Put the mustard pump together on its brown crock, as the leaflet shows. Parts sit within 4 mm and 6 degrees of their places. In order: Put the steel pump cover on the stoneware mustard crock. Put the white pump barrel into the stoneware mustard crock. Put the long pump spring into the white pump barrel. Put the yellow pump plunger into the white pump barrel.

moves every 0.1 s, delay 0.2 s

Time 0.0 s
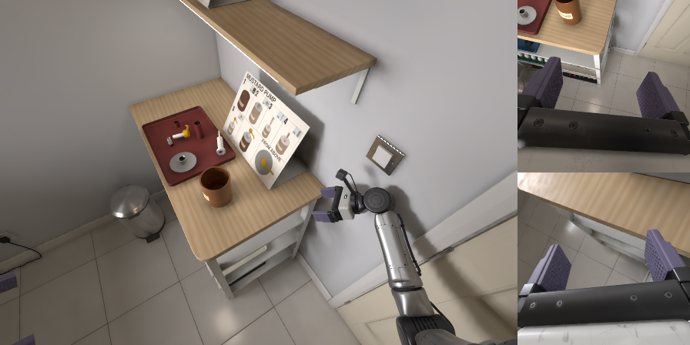C553 R549669346423557527542514590094e592660254 L409603263561551560563514423094e393633176 E468553

hold
B500500506
B500500520
B500500538
B500500552
B500500558
B500500555
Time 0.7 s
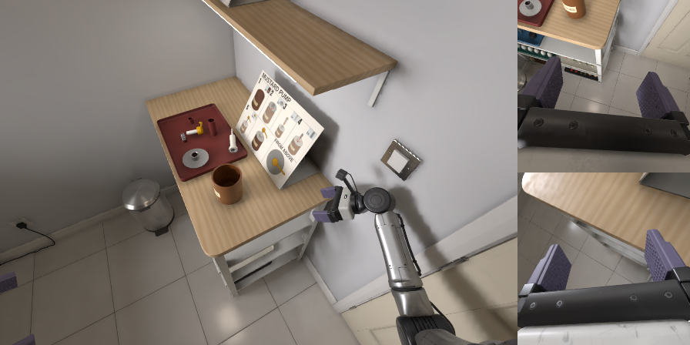C553 R549669346423557527542514590094e594660252 L409603263561551560563514423094e393633178 E468553

B500500546
B500500529
hold
hold
B500500500
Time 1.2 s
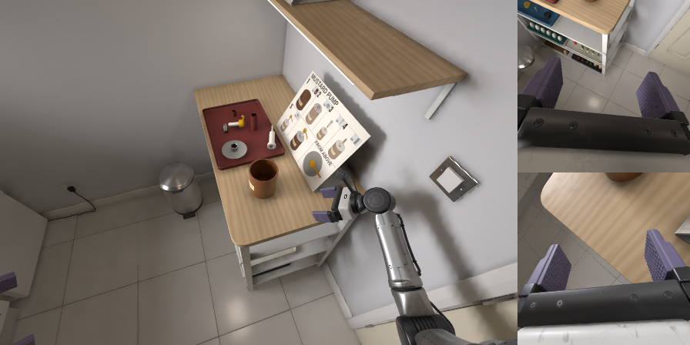C553 R549669346423557527542514590094e593660254 L409603263561551560563514423094e393633176 E468553

R500498500 L500497500
R499492500e500492500 L499492500e500492500
R500485500e500484500 L500485500e501484499
R500479500e500479500 L500479500e500479499
R500475500e501479501 L500475500e498477501
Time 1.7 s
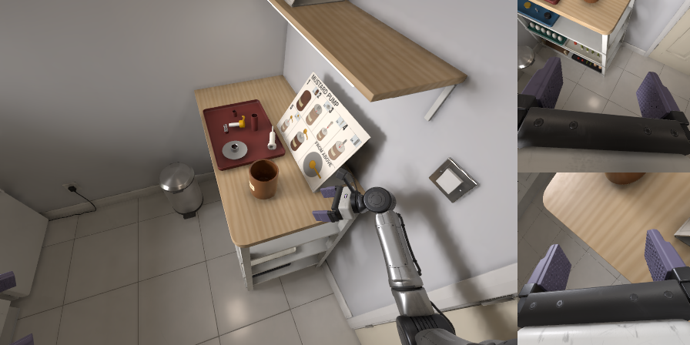C553 R549668346423557527542514590094e593661254 L409602263561551560563514423094e393634176 E468553

R500475500e501479502 L500475500e498477502
R500478501e500480501 L500479500e500480501
R500480500e500480500 L500481500e500481500
R500480500e500480500 L500480500e500480499
R500481500e500480500 L500480500e500480499
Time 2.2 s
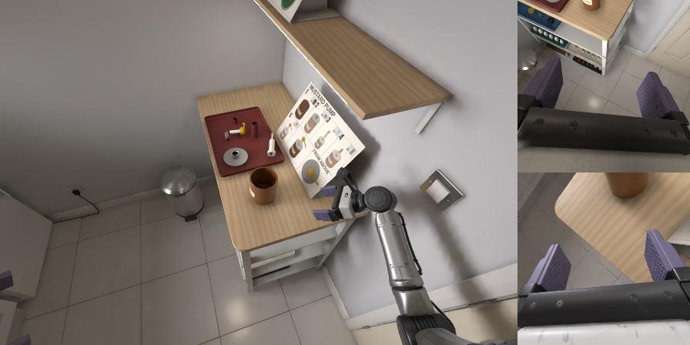C553 R549667346423557527542514590094e593660254 L409601263561552560563514423094e393633176 E468553

R500482500e499480500 L500481500e501481499
R500480500e500480500 L500480500e501480500
R500479500e500479500 L500480500e500480500
R500480500e500479500 L500480500e500480500
R500484500e499480499 L500483500e502482498
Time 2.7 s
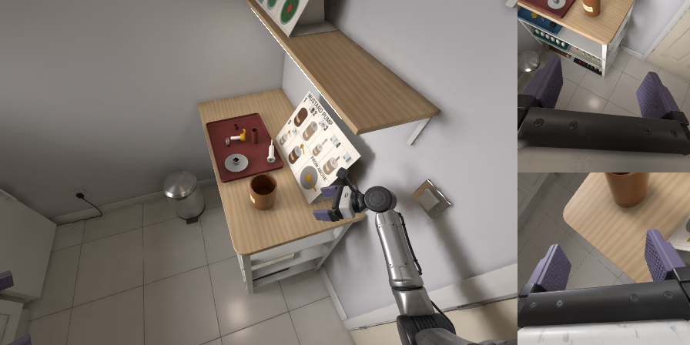C553 R549667346423557527542514590094e593661254 L409601263561551560563514423094e393633176 E468553

R500489500e499483498 L500489500e503486497
hold
hold
hold
R500499500
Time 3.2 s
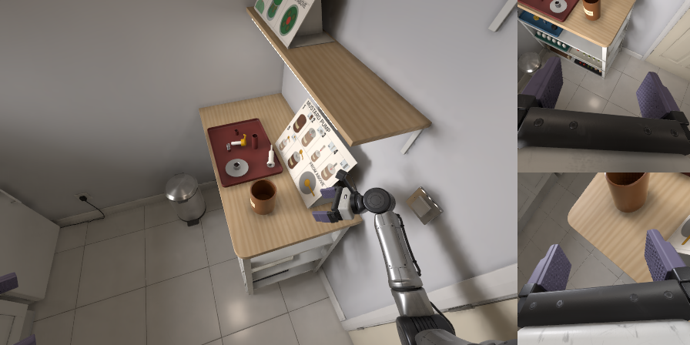C553 R549669346423557527542514590094e592659254 L409603263561552560563514423094e394633175 E468553

hold
R500502497
R502509488498500499500
R505518477495500498500
R507526467493500498500
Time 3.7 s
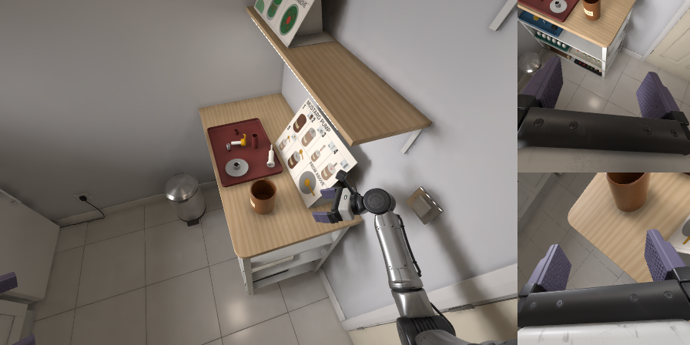C553 R549670345423558527542514590094e593660253 L409603263561551560563514423094e393633176 E468553

R508530460492500498500
R509530455492500498500
R511528454492501497500
R512526453492501497500
R512525452491501497500
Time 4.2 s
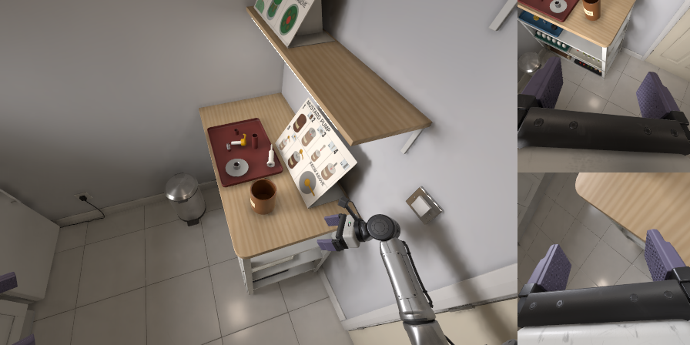C553 R553685325425564519543524587094e595660237 L409603263561551560563514423094e393633176 E468553

R513522451491501498500
R514520450492501498500
R514517450492501497500
R514514450491501497500
R515512451491501497500
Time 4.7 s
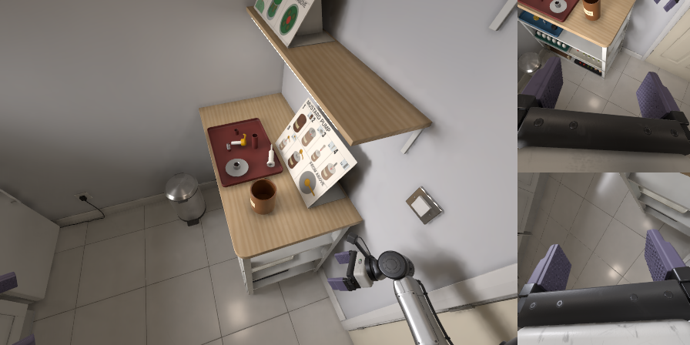C553 R560697298429570510547535581094e598656214 L409603263561551560563514423094e393633176 E468553

R514509455493501497500
R511506464494501498500
R507503476496501499500
R503501489
hold
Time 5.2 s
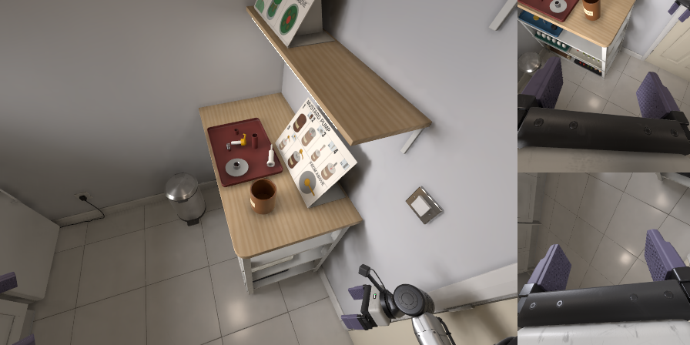C553 R567702274433574502550544575094e600648195 L409603263561551560563514423094e393633176 E468553

hold
hold
hold
B503499497
B508498491
B514497485
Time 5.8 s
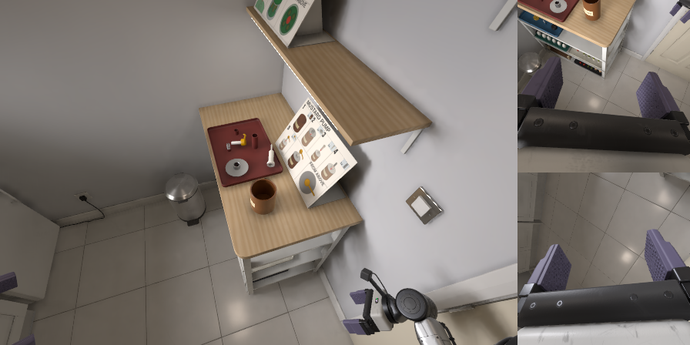C553 R567702273433574502551544574094e600646193 L409603263561551560563514423094e393633176 E468553

R500500501 B519496480
B524494474
B529494469
B535494464
B540493460
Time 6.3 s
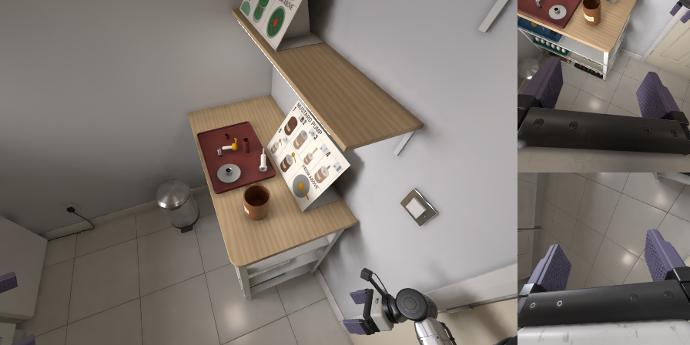C553 R568702273433574502551544574094e600646193 L409603263561552560563514423094e393633176 E468553

B544494456
B549496452
B554497448
B559498445
B563501441
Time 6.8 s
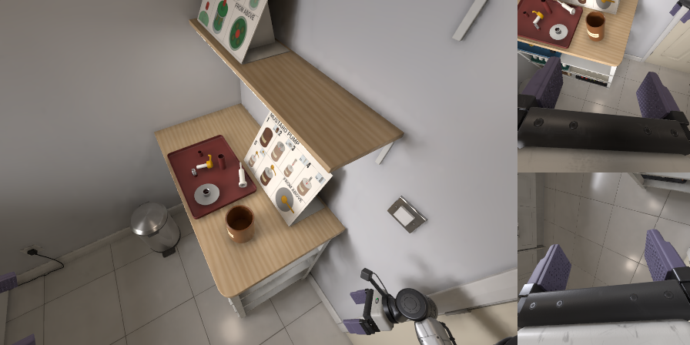C553 R568702273433574502551544574094e600646193 L409603263561552560563514423094e393633176 E468553

B565504439
B568507437
B569511437
B570515435
B571518434
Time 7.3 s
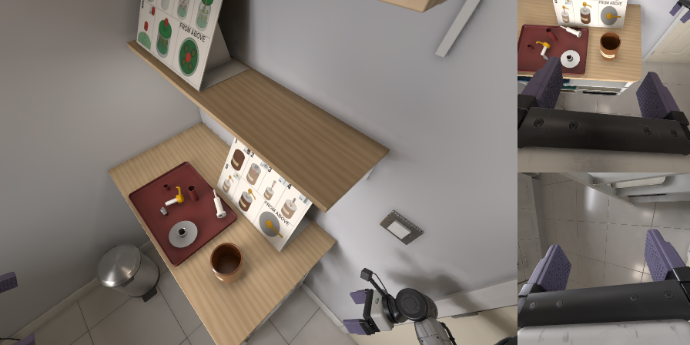C553 R568702273433574502551544574094e600646193 L409603263562551560563514423094e393633176 E468553

B570521434
B567525435
B564528436
B562530438
B558531439
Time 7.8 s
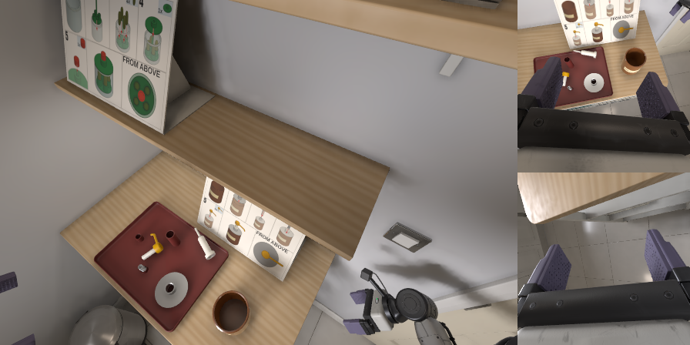C553 R568702273433574502551544574094e600646193 L409603263562551560563514423094e393633176 E468553

B553532442
B549533444
B544533448
B539532451
B534530455
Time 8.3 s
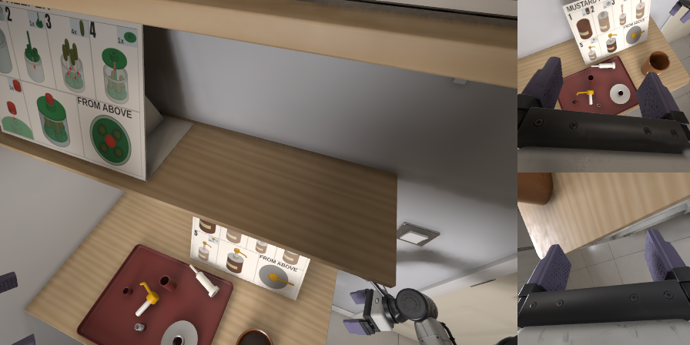C553 R568702273433574502551544574094e600646193 L409603263562552560563514423094e393633176 E468553

B529527459
B524525464
B520522469
B517518475
B513515480
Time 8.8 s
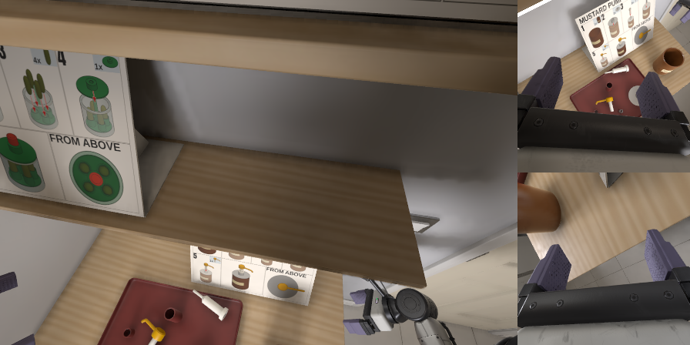C553 R568702273433574502551544574094e600646193 L409603263562551560563514423094e393633176 E468553

B509511485
B505507490
hold
hold
hold
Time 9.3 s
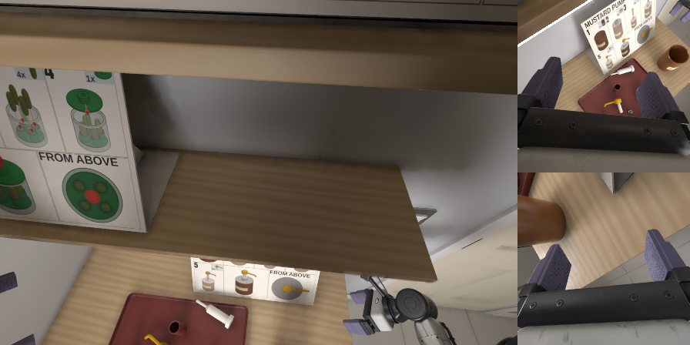C553 R567702273433574502551544574094e600646193 L409603263561552560563514423094e393633176 E468553

hold
hold
E506501
E525506
E556514
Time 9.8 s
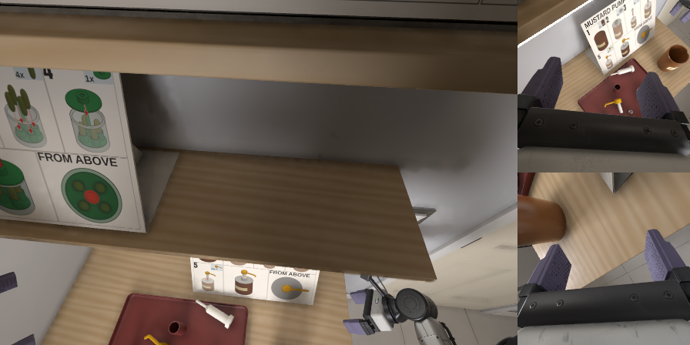C553 R568702273433574502551544574094e600646193 L409603263561551560563514423094e393633176 E468553

E589523
E617530
E636534
E644536
E638534
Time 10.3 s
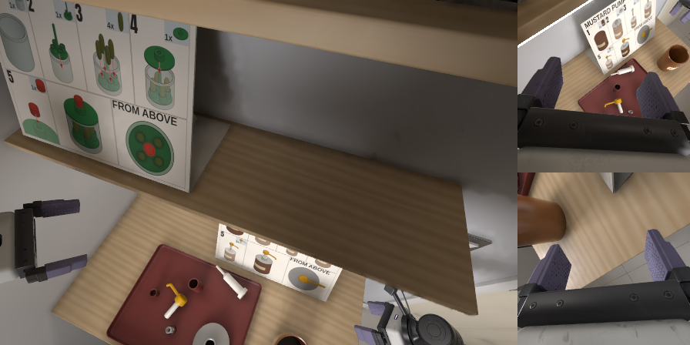C557 R577701250437574523572544554094e582645164 L424601292577551537535514407094e381631214 E487557

E620530
E591523
E556514
hold
hold
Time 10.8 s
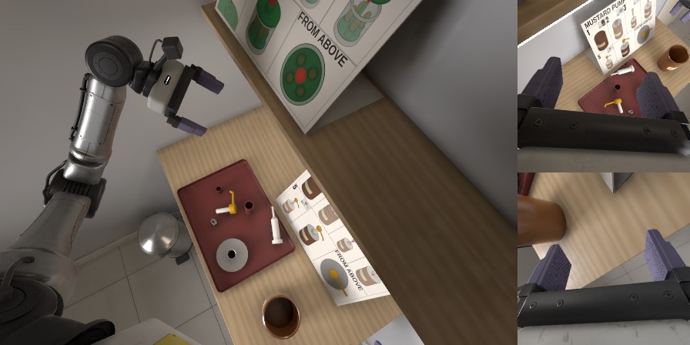C567 R571698201464574557590544499094e523642130 L475599328584551482471514405094e394629292 E525567

hold
hold
hold
hold
L499511496500499500468
L499524491500498501500
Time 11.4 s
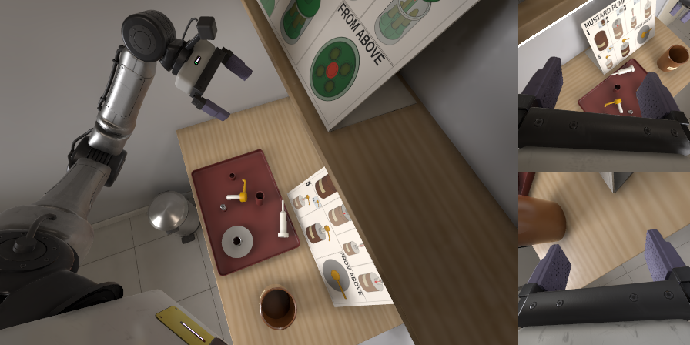C569 R565698192473574561589544486094e508642128 L488598331580551470458514410094e402628307 E533569

L498535484499495503500
L497541480498491505500
L496544476498488506500e482520462
L496544473498488506500e484519459
L497543471498488506500e484516458
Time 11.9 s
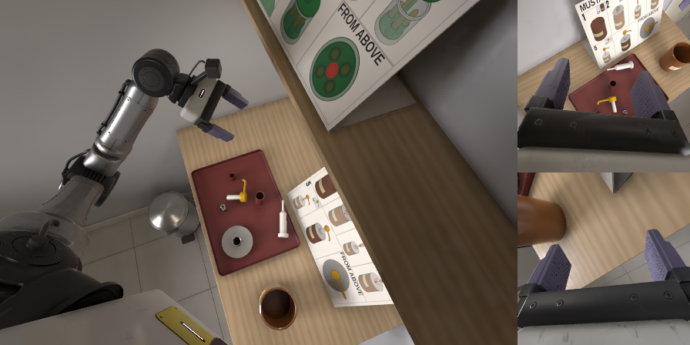C569 R565698192473574561589544486094e508642128 L487615323580555478467510406073e396634297 E533569

L496542470498487507500e485514457
L495541469498487507500e488514455
L495540468498487507500
L495539468498487507500
L495539468497488507500
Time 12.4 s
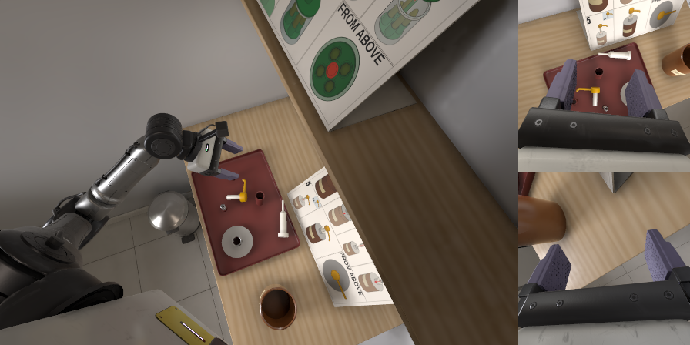C569 R565698192473574561589544486094e508642128 L485638307576565495490504401062e388644273 E533569

L495540468497488507500
L495540468498487507500e508509434
L495541468498487506500e516507426
L495542469498487506500e522502423
L495543471498487507500e526497427
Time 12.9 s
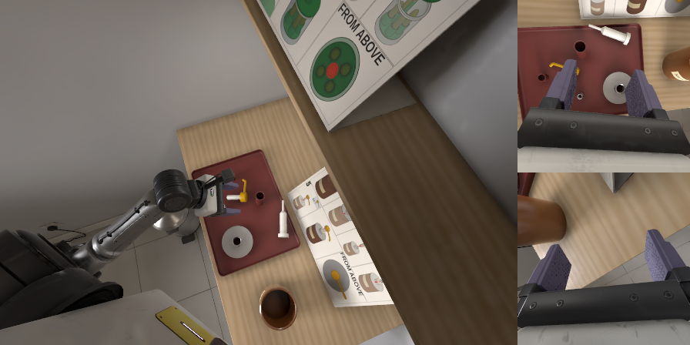C569 R565698192473574561589544486094e508642128 L482660290567574509514500401062e387649243 E533569

L496543473498487507500e522491439
L496545475498487507500e521489448
L496546478498488507500e532488448
L497546481498489506500e534490457
L499544485498490505500e525493473
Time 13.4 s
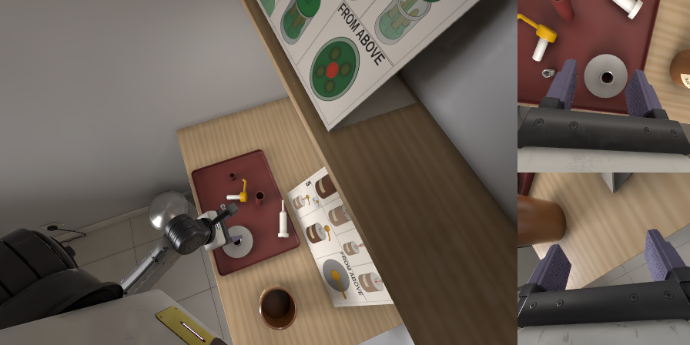C569 R565698192473574561589544486094e508642128 L480684275553582521538499407062e399646207 E533569

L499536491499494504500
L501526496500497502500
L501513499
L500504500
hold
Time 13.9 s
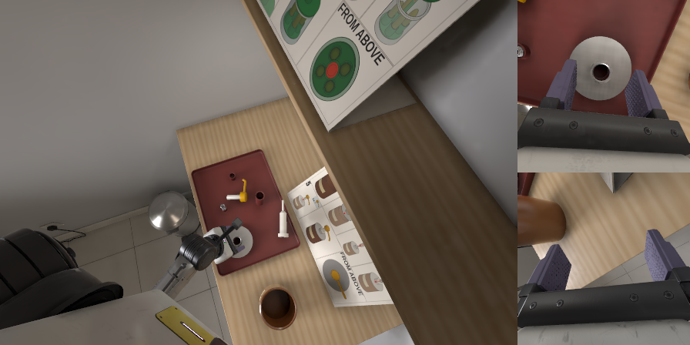C569 R565698192473574561589544486094e508642128 L479703269545586525549500413062e411644194 E533569

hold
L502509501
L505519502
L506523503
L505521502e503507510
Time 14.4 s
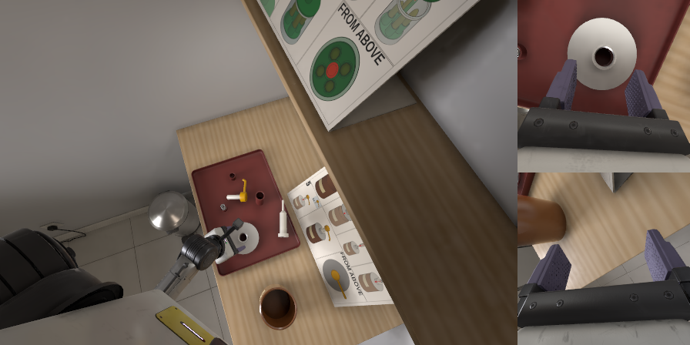C569 R565698192473574561589544486094e508642128 L480707269545586525549500413062e412644194 E533569

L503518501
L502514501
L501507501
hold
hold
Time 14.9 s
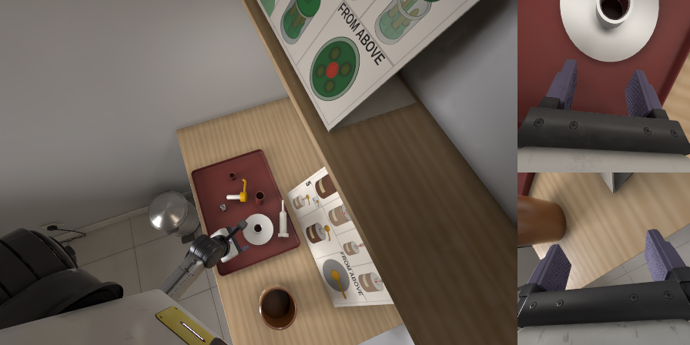C569 R565698192473574561589544486094e508642128 L482716270545586525549500413062e414647198 E533569

hold
L498490499
L496480498
L496477497
L497481498
L499489499
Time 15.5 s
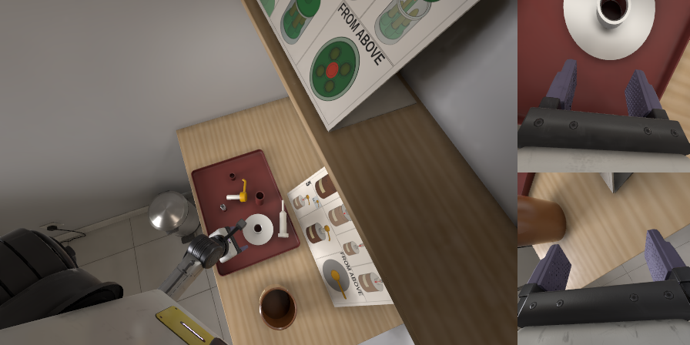C569 R565698192473574561589544486094e508642128 L481712270545586525549500413062e414646197 E533569

hold
hold
L500500500
L501499501
L507497504e503504506
L515494509
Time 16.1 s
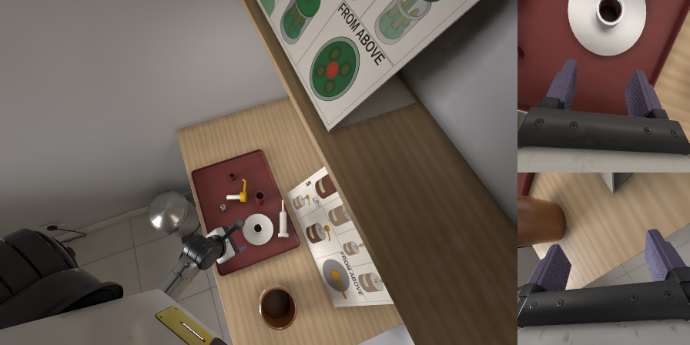C569 R565698192473574561589544486094e508642128 L481707269545586525549500413062e413645194 E533569

L524494514
L530495517499500500500
L531499518
L528503517e524512519
L521507512e511510519
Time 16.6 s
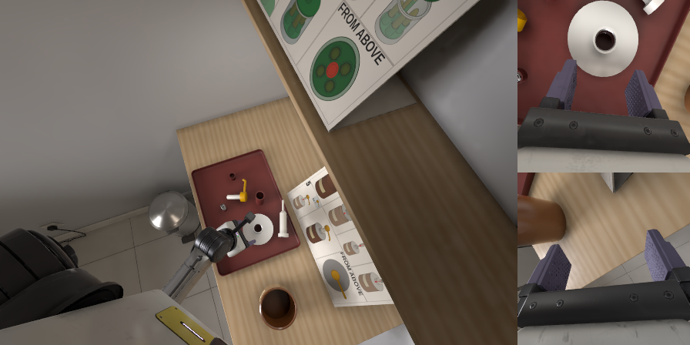C569 R565698192473574561589544486094e508642128 L490704275545586525549500413062e422649199 E533569

L512510507e503506514
L504507502
L501502500
hold
hold
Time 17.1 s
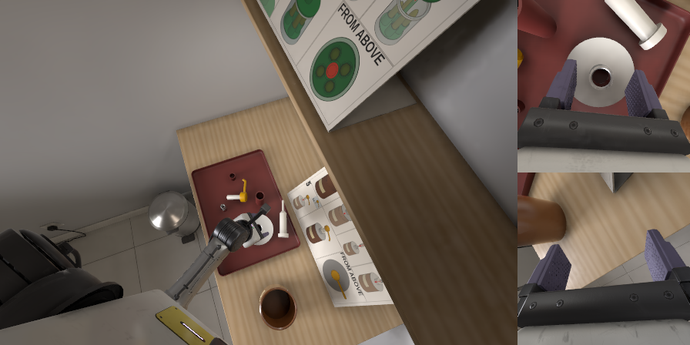C569 R565698192473574561589544486094e508642128 L500708280545586525549500413062e428653207 E533569

L502510501
L503520502
L504521502501500500500
L503517502
L501510501
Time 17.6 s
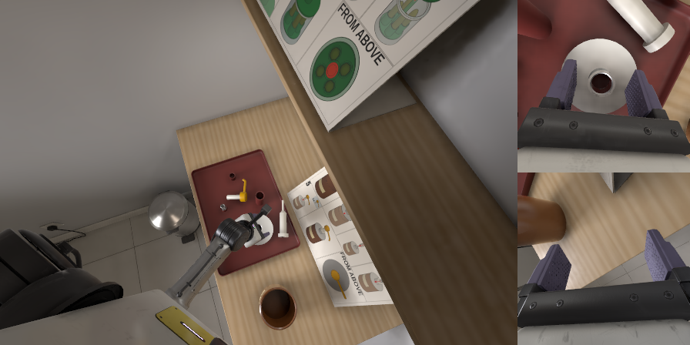C569 R565698192473574561589544486094e508642128 L501713281545586525549500413062e429654208 E533569

hold
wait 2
L500500500500500500460
L500500500500500500460
L500500500500500500460
hold
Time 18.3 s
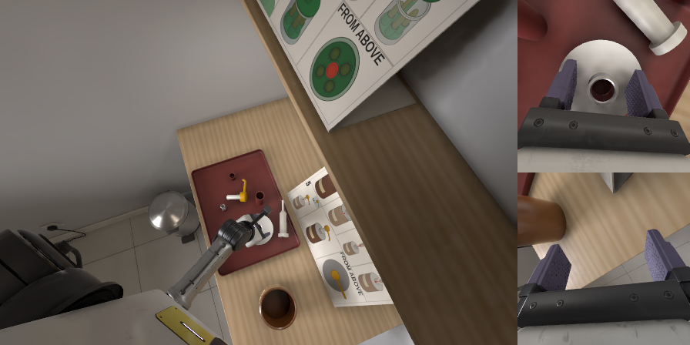C569 R565698192473574561589544486094e508642128 L501717281545586525549500413062e430655209 E533569

L500500500500500500460
L500500500500500500460
L500500500500500500463
hold
L500497500
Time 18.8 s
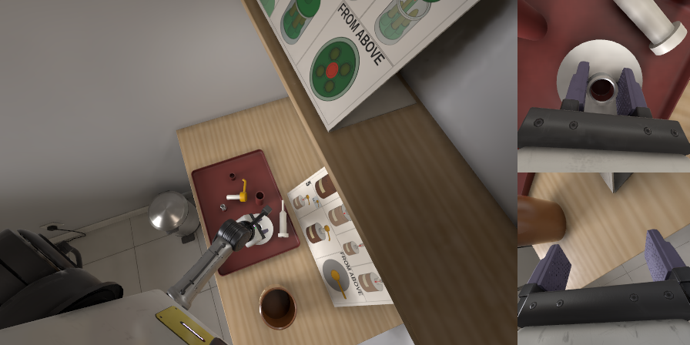C569 R565698192473574561589544486094e508642128 L501717281545586525549500413036e430655209 E533569

L500487499e498499498
L501474498500501500500e497498495
L503462491500505500500e494497492
L506456480500511500500e490496491
L508458470500515500500e487495490
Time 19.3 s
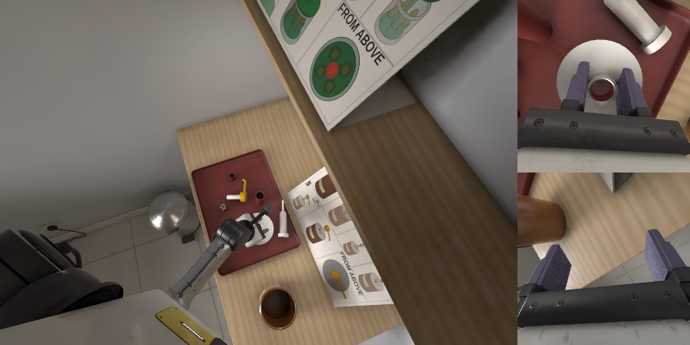C569 R565698192473574561589544486094e508642128 L501711281545586525548500412035e429654208 E533569

L510462462500517500500e487494490
L511467456500518500500
L512473452499519500500
L513478450499519500500
L513482448500519500500e491493490
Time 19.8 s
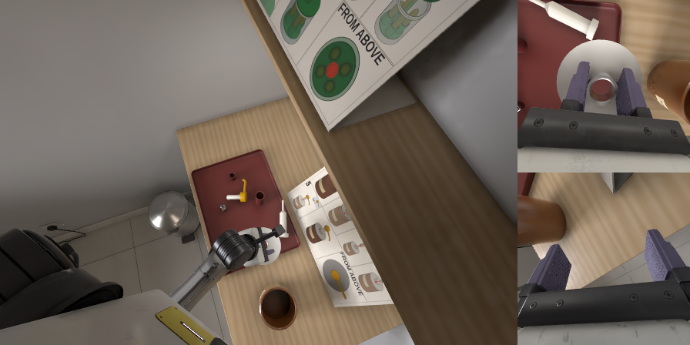C569 R565698192473574561589544486094e508642128 L506688261550586511520501402035e423651202 E533569

L513487446500518500500e491493491
L513491446499518499500
L513497447499518499500
L512502451500516500500
L509508464500511500500
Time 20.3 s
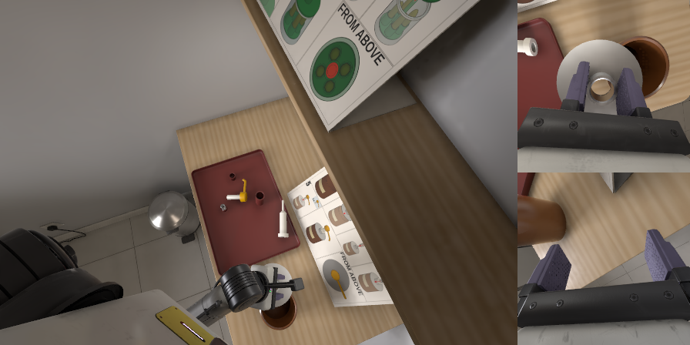C569 R565698192473574561589544486094e508642128 L513681235551586495489500401035e419647196 E533569

L505512477499506500500e498500500
L502509490e498501502
Le499501501
hold
hold
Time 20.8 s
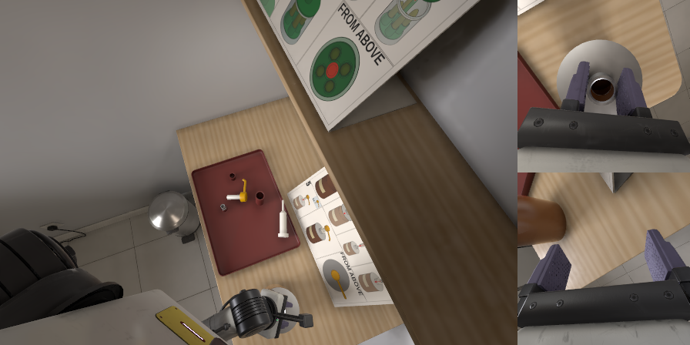C569 R565698192473574561589544486094e508642128 L517685218549586485471500404035e418646194 E533569

hold
L500502500
L499504501
L499504501
L500504501
L500504500
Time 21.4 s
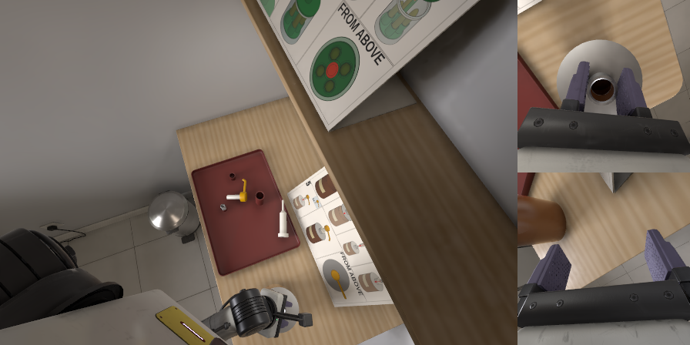C569 R565698192473574561589544486094e508642128 L517685218549586485471500404035e418646194 E533569

L500504500
L499505500
L500505500
L500504500
L500503500
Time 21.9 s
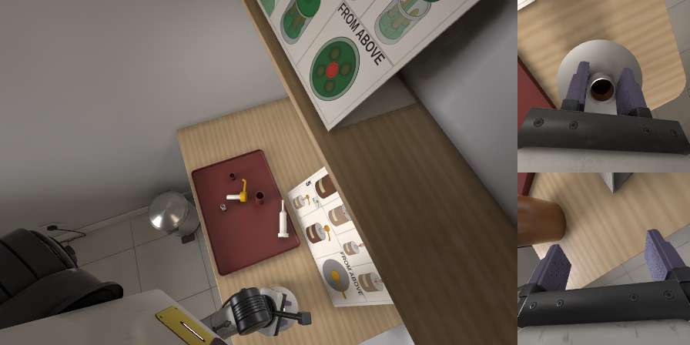C569 R565698192473574561589544486094e508642128 L516688219549586485471500404035e418646195 E533569

L500502500
hold
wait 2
L500500500501500500518
hold
hold
